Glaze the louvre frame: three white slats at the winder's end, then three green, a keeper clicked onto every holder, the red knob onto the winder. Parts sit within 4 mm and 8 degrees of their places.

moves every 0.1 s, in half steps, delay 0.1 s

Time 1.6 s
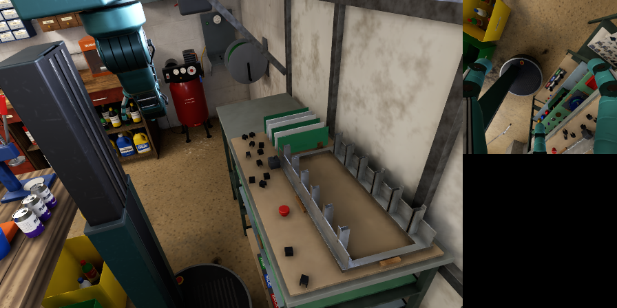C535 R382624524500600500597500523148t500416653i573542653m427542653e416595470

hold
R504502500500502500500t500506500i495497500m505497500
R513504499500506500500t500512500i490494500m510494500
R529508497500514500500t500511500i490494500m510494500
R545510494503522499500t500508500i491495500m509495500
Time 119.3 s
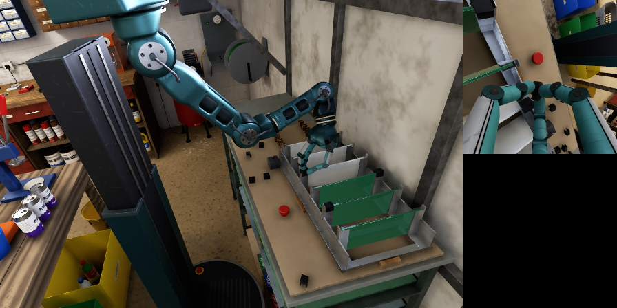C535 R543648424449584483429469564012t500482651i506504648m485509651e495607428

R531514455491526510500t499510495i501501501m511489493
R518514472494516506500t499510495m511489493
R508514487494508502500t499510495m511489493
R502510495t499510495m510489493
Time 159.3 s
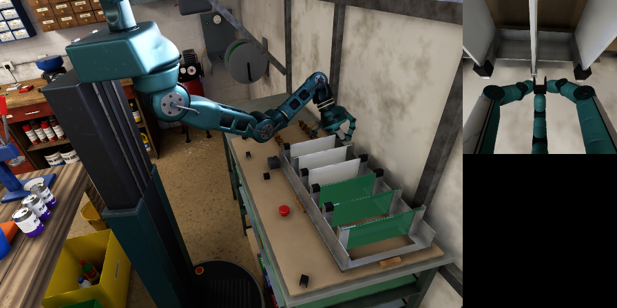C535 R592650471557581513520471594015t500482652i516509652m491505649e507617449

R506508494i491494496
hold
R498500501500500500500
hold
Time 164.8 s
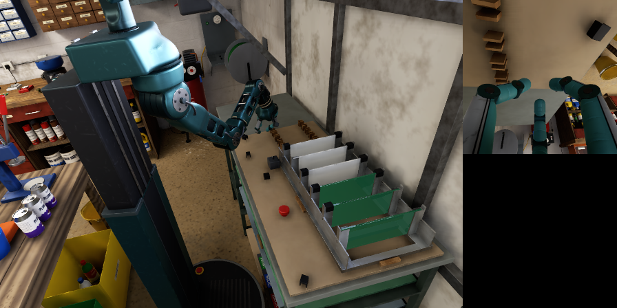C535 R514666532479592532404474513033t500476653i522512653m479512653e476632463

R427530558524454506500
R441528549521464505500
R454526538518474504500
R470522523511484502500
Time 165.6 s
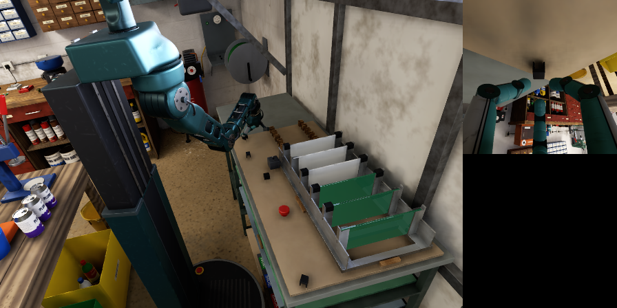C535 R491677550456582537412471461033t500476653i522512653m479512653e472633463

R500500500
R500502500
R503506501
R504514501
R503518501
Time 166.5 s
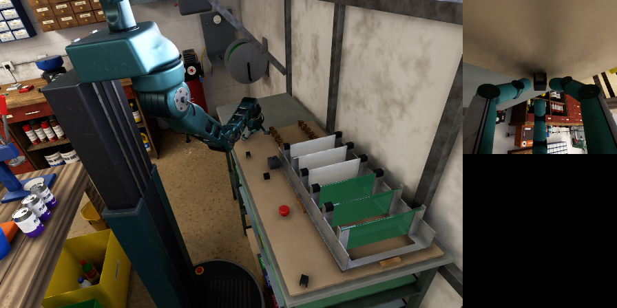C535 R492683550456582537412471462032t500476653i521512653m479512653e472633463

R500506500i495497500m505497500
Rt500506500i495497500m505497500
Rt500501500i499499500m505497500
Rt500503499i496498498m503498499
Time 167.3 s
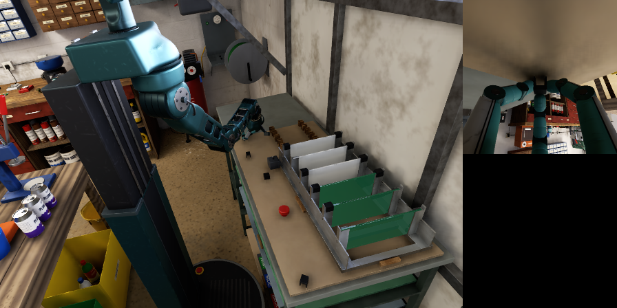C535 R492684550456582537412471462015t500483652i516509652m490506649e472633463

R501490497
R501478497500502500500t500509496i489493494m503498498
R510468488497506499500i489493494
R520460474493510498500i488492494m503498499
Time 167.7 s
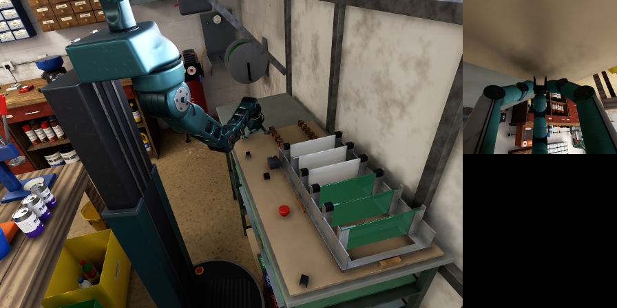C535 R492681549457582538412471463015t500483652i516509652m490506649e472634462

R537456455489518498500i488492494
R552456439486524497500
R561456427485530495500t500511495i486491492m505497497
R565458421483532493500i486491492
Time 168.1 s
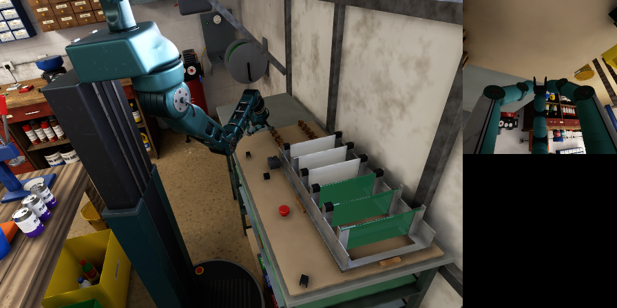C535 R500673541463585537408471475015t500483652i516509652m491505650e473635460

R565460421483532495500i486490492
R565462421485532495500i487491493
R567462421487534494500i487490493
R566464419487536494500i487490493m504498498
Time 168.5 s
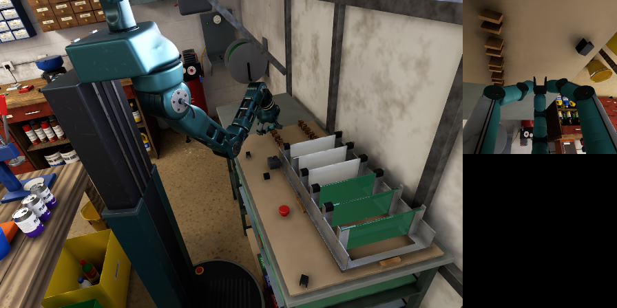C535 R516663522477591535403474505014t500483652i516509652m491505650e476636456

R568466418487536494500i487490493
R566468419488536491500i487490493
R566468419491536493500i487490493
R566470419493536492500i487490493
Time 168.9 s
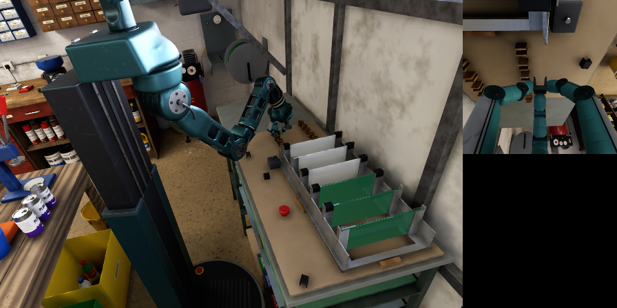C535 R530656504491594532407481532015t500483652i516509652m491505650e481636452

R568472418493536492500i487489493
R568476416495538491500i487489493
R568480416495538493500i487489493
R565484415497538492500i488489492
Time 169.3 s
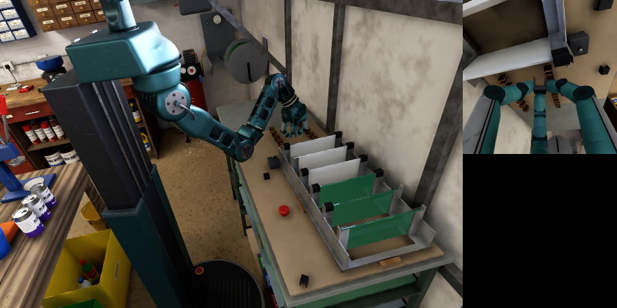C535 R543651489503596529417486554015t500483652i516509652m491505650e487635448

R567486414499538492500t501511495i488489492
R566490412499540492500t501511495i488489492
R566492412501540491500t501511495i488489492m503498498
R564496413503540490500t501511495i488489492
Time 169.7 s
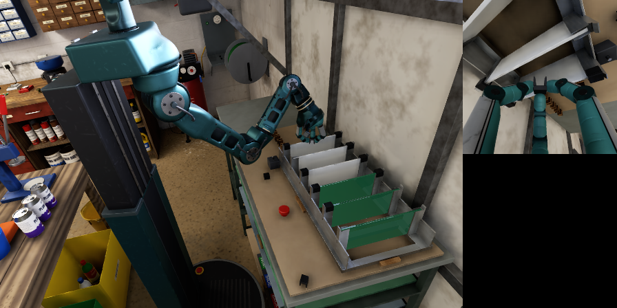C535 R560648468518595525438491578014t500483652i516509652m491505650e494633442

R564498411503540490500i488489492
R564500411505540490500t501511495i488489493
R564500411507540489500t501511495i488489493
R564500411507540491500t501511495i488488493
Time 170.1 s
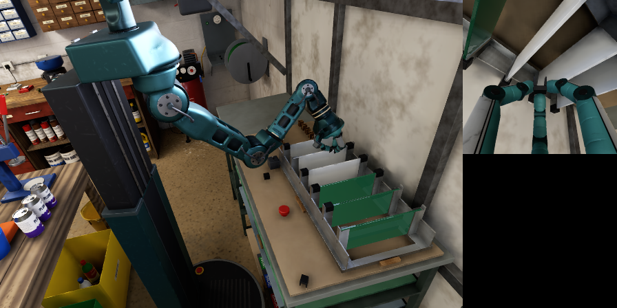C535 R574647449532592521463491592014t500483652i516509652m490505650e499632435

R564502411509538490500t501511495i488488493m502499499
R564502411511538490500t501511495i488488492
R564502411513538489500t501511495i488488492
R562504412513538489500t501511494i488488492
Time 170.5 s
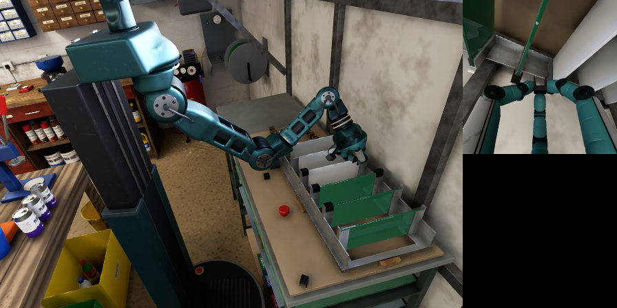C535 R588647430543588518490485598015t500483652i516509652m490506650e505629427

R562506412512538487500t501511494i488488492
R558508418513534489500t501511494i488488492
R549510429513528489500t501511495i488488492
R539510443511524490500t501511495i488488492
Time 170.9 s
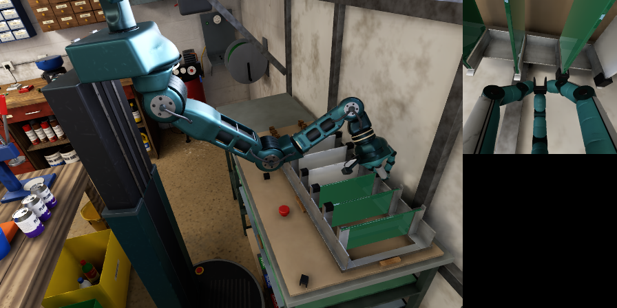C535 R601649411554583514514475596014t500483652i516509652m490506650e511624418

R525512463506516494500t501511495i488488492m501499499
R514510480503508497500t501511495i488488492
R506508492502504499500t501511495i488488492m501499500
Rt501511495i488488492
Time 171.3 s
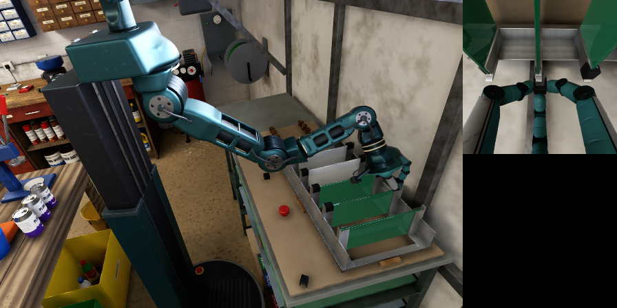C535 R606651404559580512522470593015t500483652i516509652m490506650e514621414

Rt501511495i488487492
Rt501511495i488487492
R500502500t501511495i488487492
R500506500500498500500t501511495i488487492
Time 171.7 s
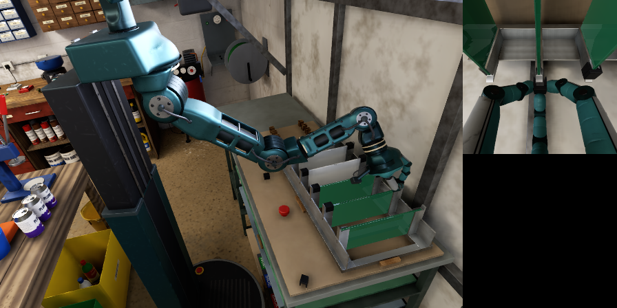C535 R606651404559580512522470593014t500483652i516509652m490506650e514621414

R499512498t501511495i488487492
R499518498500498500500t501511495i488487492m500500499
R499520498t501511495i488487492
R499520498t501511495i488487492
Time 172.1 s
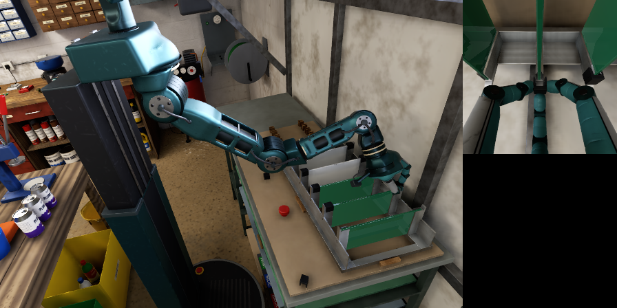C535 R606654404559580513521470593015t500483652i516509652m490506650e513622414

R500520500t501512495i488487492m500500501
R498522501t501512495i488487492
R497522499t501511495i488487492
R496526499t501511494i488487491
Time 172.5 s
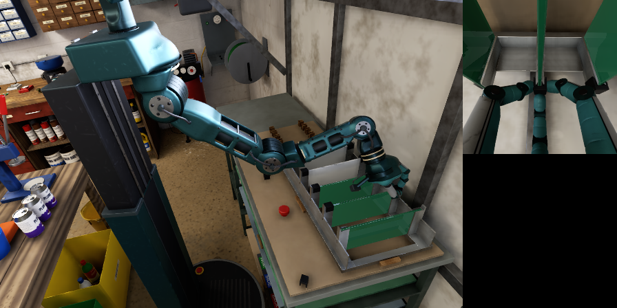C535 R606658404559580513521470593015t500483652i516509652m490506650e512623413

R494534500t501511495i488487492
R493540498t501511495i488487492
R493546498t500510496i487492494m508495496
R493548498501500508500
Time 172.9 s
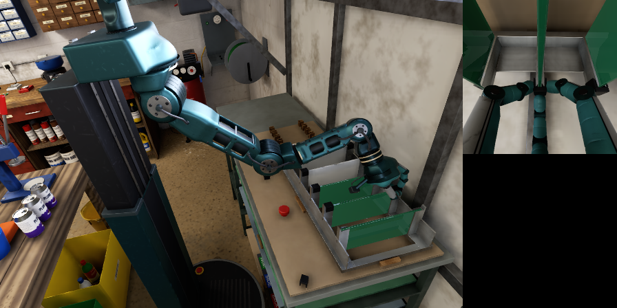C535 R606659404562578513520469593015t500483652i515509652m489506650e511624413

R491550499
hold
hold
R496530499
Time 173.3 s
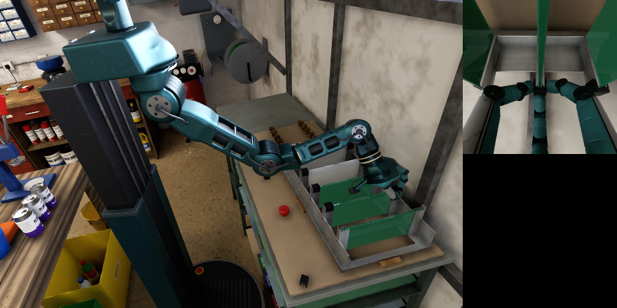C535 R606659404563577513520468593015t500483652i515509652m490506649e510625413

R498512501t500508497i490494495m506497497
R500502500t500503499i496498499m502499499
R500496500t500500499i500500499m499501500
R500492500t500499499i501500499m498501500
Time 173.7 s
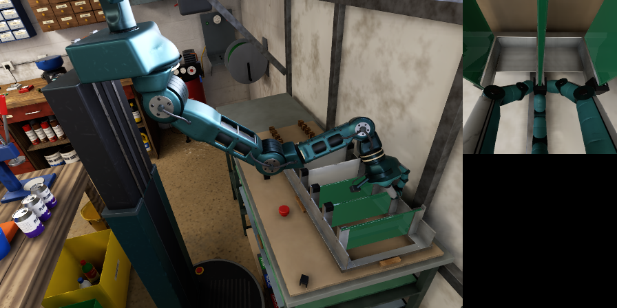C535 R606658404559579513521469593016t500482652i516509652m490506649e512624413

R500490500t500499499i501501499m497502500
R498482501t500498500i501501500
R498472501t500496500i503502500m495503501
R497464503500498500500t500496500i503502500m493504502
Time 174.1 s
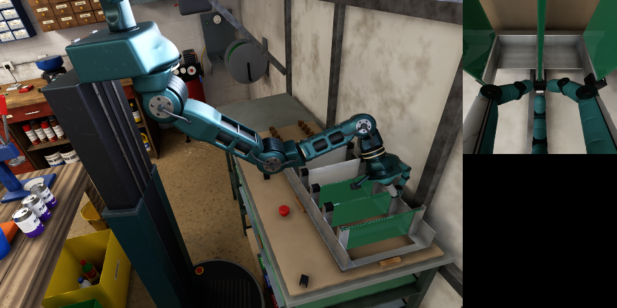C535 R606656404559580513521469593020t500480652i518510652m488507649e512623413

R489460506497494499500m493504502
R472466516490488497500t500499501i501501501m495503502
R451476530482480498500t500499501
R429484545476470498500m498501501
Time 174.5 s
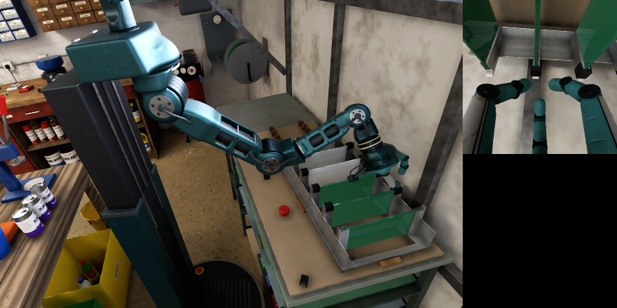C535 R602648406559580513515474595031t500476652i521512652m480512652e512624414

R415488552473464495500
R406494557470460494500
R404496558468460494500
R402498559467458497500
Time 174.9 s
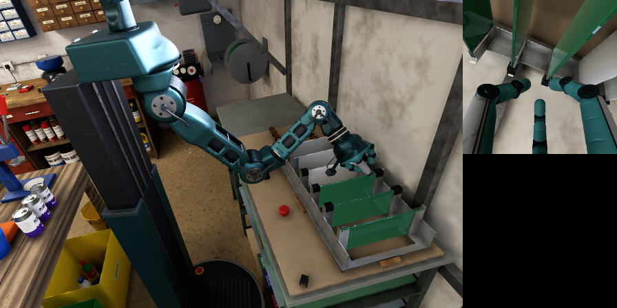C535 R584646417559580512488494599033t500475653i521512653m479512652e498636420

R402498559467458497500
R402500559469458496500
R402504559469458496500
R403506560469456496500
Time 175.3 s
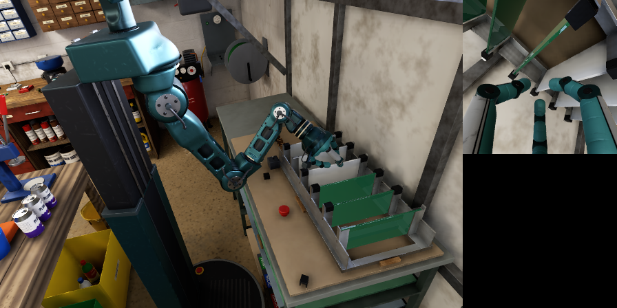C535 R563645430558581510459518590033t500475653i521512653m479512652e479646424

R405510560469456496500
R406518557469456496500
R408526557469456496500
R410536558467456497500
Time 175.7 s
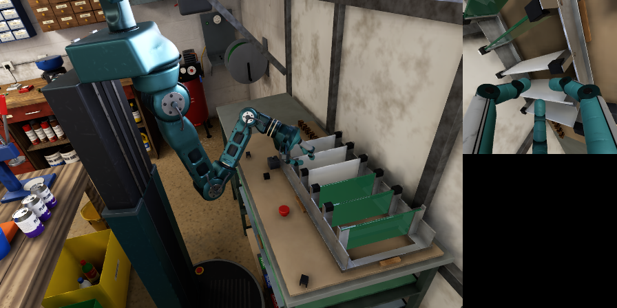C535 R542648442557582509435539565033t500475653i521512653m479512652e460652422

R415544558467456497500
R422556560469458496500
R427566558470458498500
R433572556470460498500
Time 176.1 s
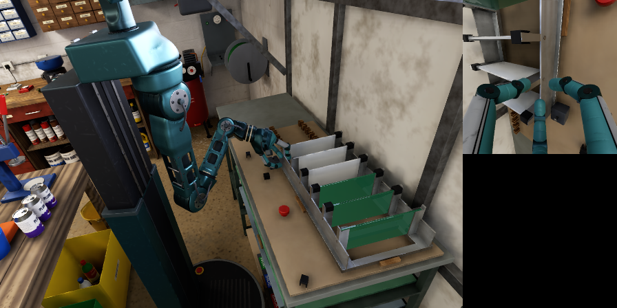C535 R524658455558582506421553531033t500475653i521512653m479512652e445653411

R442572553474464499500
R452564545478470499500
R463556534483476500500
R478542523490484501500
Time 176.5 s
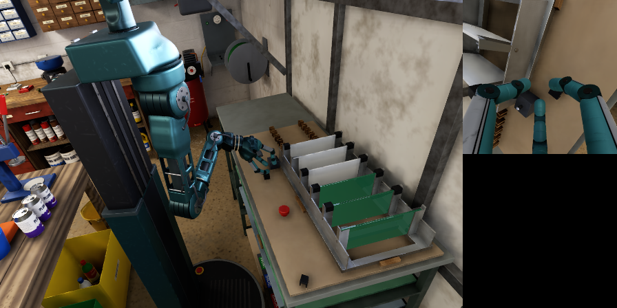C535 R512672465558582505418558500033t500475653i521512653m479512652e443652403

R490528512494492502500
R495514504498496501500
hold
hold
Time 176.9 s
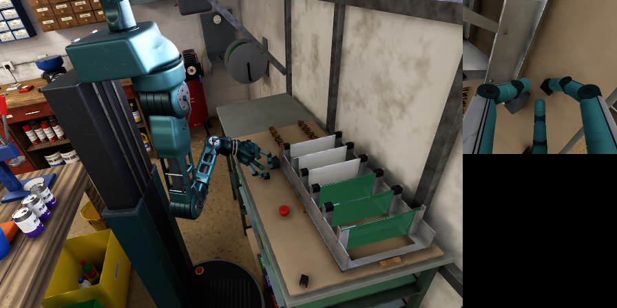C535 R510677467557582505418557493033t500475653i521512653m479512652e443652401

hold
R502506499
R504514501500498500500
R504520501
R500522500
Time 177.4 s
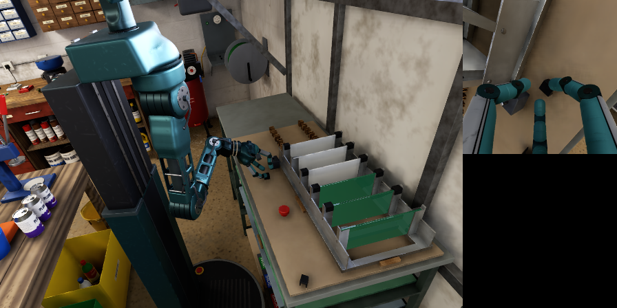C535 R510678467557582505418557493033t500475653i521512653m479512652e443652401

R499520498
R500516500t500503500i497498500m502499500
R500512500t500506500i495497500m507496500
R500506500i495497500m509495500
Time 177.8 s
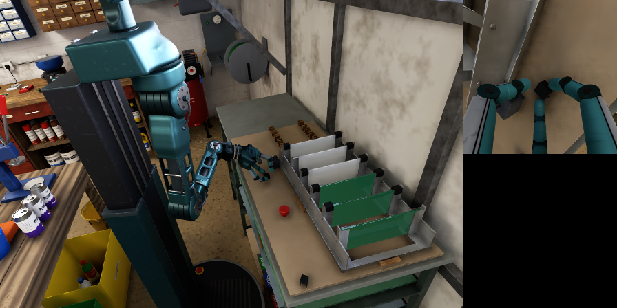C535 R510683467557582505418557492032t500476653i521512653m479512652e442652400

Rt500506500i495497500m504498500
Ri498499499
Rt500503498i494497497m505497497
Rt500505497i490494495m510494495
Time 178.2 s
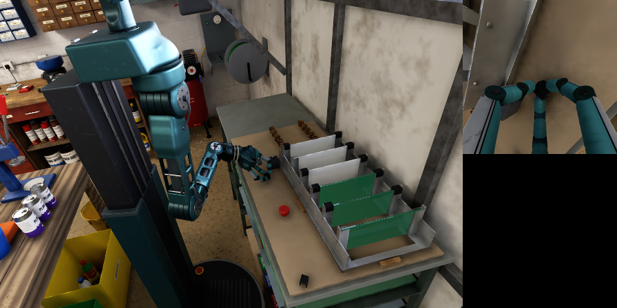C535 R510684467557582506418557492020t500483653i517510653m484510653e442652400

Rt500508495i485492492m515492492
hold
hold
R500490500t500501500
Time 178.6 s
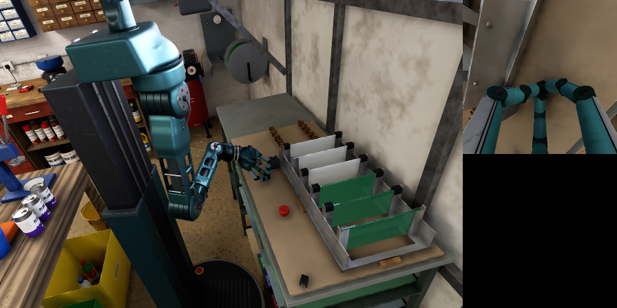C535 R510684467557582505418557492013t500491648i516509652m485509652e442652400

R502476499
R508456497
R515436495500498500500
R530420489499496498500
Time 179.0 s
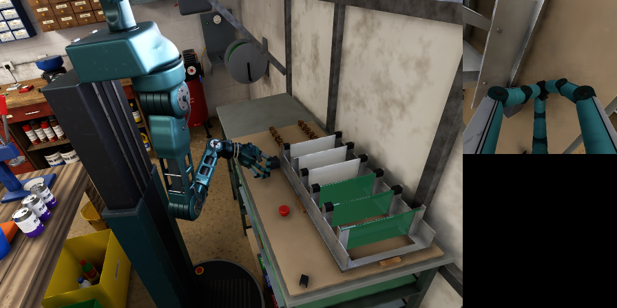C535 R511679467557582506418557492013t500492648i516509652m485509652e442652401

R543410483499494498500
R549408478501494497500
R554410479501494497500
R560424478499494496500
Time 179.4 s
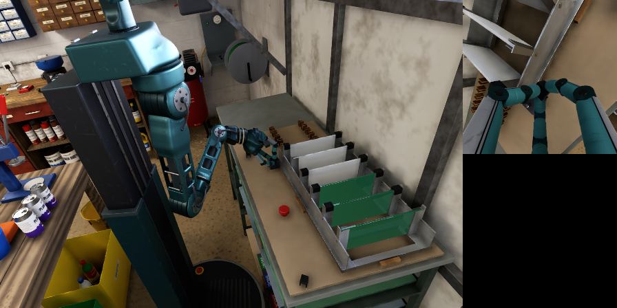C535 R518663464557582507419558489013t500492648i516509652m485509652e442653406

R565442481499494496500
R564472483501494497500
R559500487501496497500
R540518492499498498500
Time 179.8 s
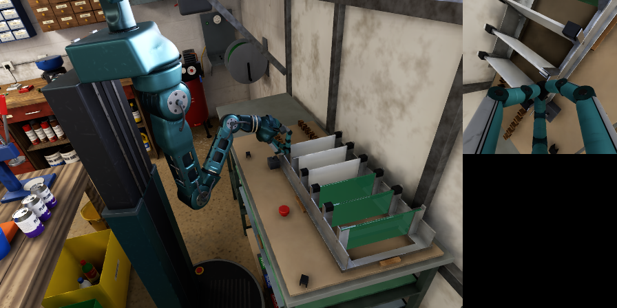C535 R532648460558581511421559486013t500492648i516509652m485509652e448653415

R518520498
R504514499
hold
R500500500
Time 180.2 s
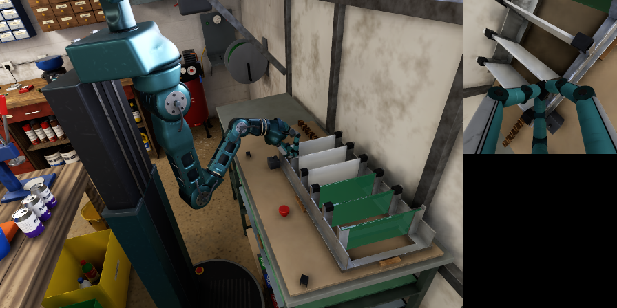C535 R538652459559580511421560485013t500492648i516509652m485509652e448653415

hold
hold
hold
R500506500500496500500
R500512500502494499500
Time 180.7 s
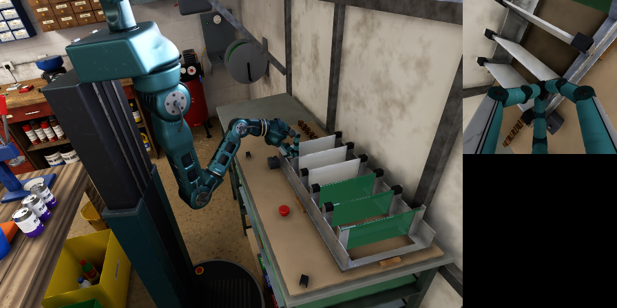C535 R538652459559580511421560484013t500492648i516509652m485509652e448653415

R499518498500496500500
R500520500500498500500
R500520500
R500520500
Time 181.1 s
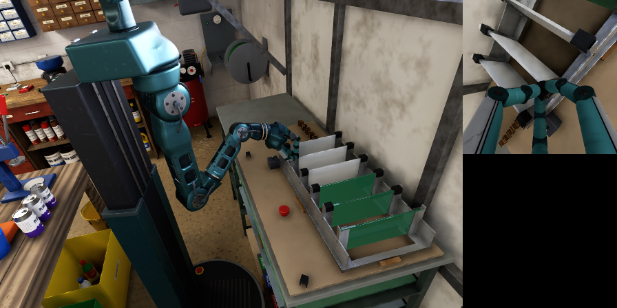C535 R538655459559580513422560482013t500492648i516509652m485509652e446653413

R498522501
R498520501t500501499
R497522499t500500499
R497526499t500501500
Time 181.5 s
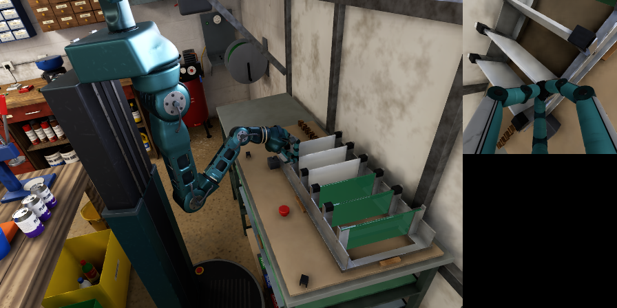C535 R538658459560579514423561483013t500491648i516509652m485509652e444653412

R496532499t500501500
R496534499i487492493
R496536501
R496538501
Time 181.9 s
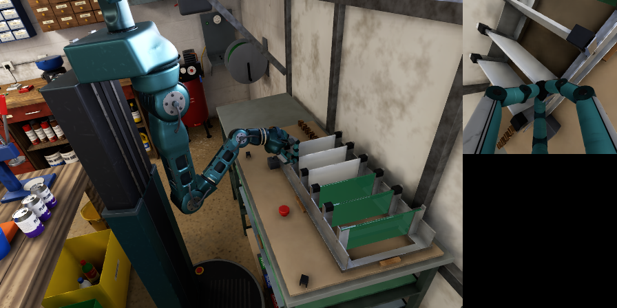C535 R538658458561578514424563483013t500490648i515509652m485509652e442653410

hold
hold
R500524500
R503510501t500501500i490494495m510494495
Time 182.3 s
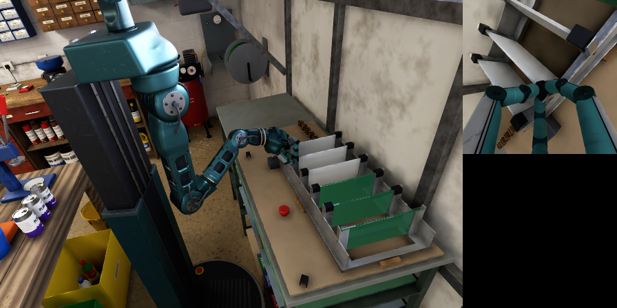C535 R538658458562577514425563483013t500490648i515509652m485508652e442653410

R503502501i496498498m504498498
R503496501t500499500i501500500m499500500
R501494502t500497500
R501492502i501500500m499501500
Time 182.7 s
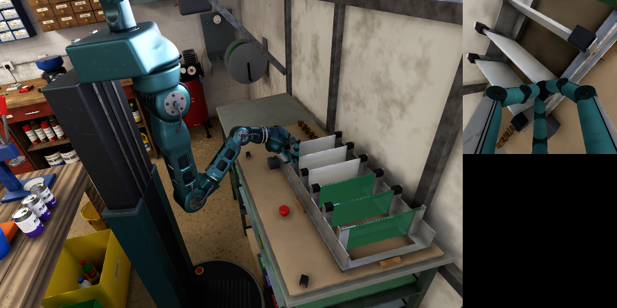C535 R538658459559580513422560482016t500490648i517510652m484509652e444653412

R501484502t500497501i501501500m499501500
R500474500t500496500i502501499m497502499
R497464503501500502500i502501499
R492460507503502503500t500496501m497502500
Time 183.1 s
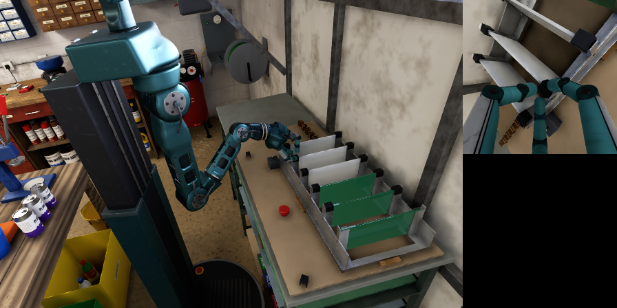C535 R538654459559580514422560482022t500486648i519511652m482510652e446653413

R480472520510504509500t500494503i502501500
R465488534517508517500t500493504m498501501
R451504552524512525500t500494503
R440520564528514530500
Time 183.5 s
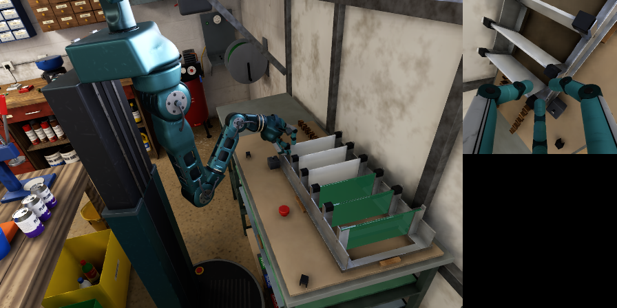C535 R532649464552583519416554491030t500478651i521512652m479512652e450653417

R435530572530516536500t500498501
R433536575531518538500
R435540574531518538500
R436544576529518540500
